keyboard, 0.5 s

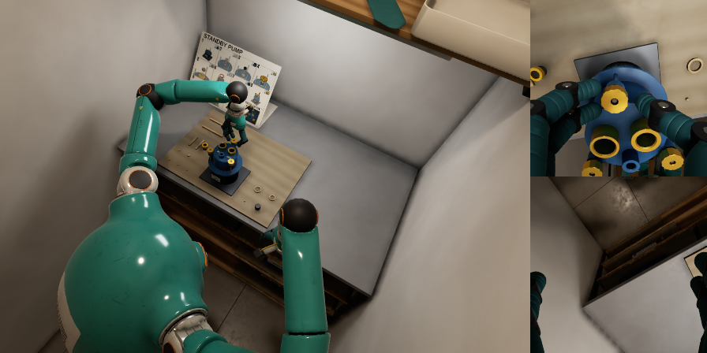R 124 787 296, 0 100 0, -49 0 87, 126, tips 0 -75 146, 12 74 147, -12 74 147. L -15 960 831, 0 100 -1, 70 -1 -71, 29, tips 0 24 145, 12 -23 147, -12 -23 147. Base. Camera 1145, 9 82 57, 99 -11 0

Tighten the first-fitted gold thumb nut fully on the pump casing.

L> f1 x9 thumb 0 -4 0 index 0 4 0 middle 0 4 0
